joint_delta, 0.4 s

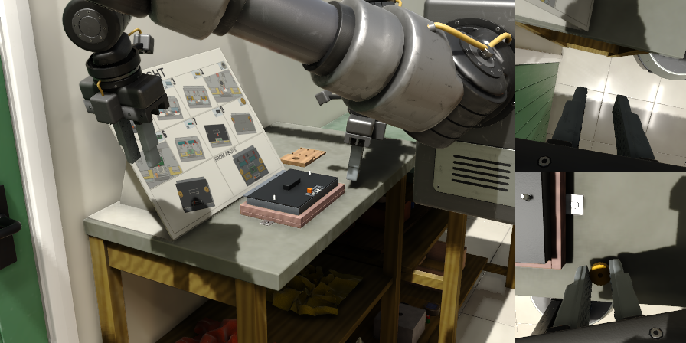R joints 112 13 -120 139 -59 -11 10, 374 -129 31, 13 5 -99, 34 -94 0, 19. L joints 133 52 -125 113 -67 31 -116, 474 329 186, 2 -26 -97, -100 -5 0, 27. Torso joints 682. Base. Camera -169 944 486, 55 -76 -35, -82 -58 -3

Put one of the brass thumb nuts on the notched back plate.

R552481548419495615498495 L499499499497500500497500 B500500500
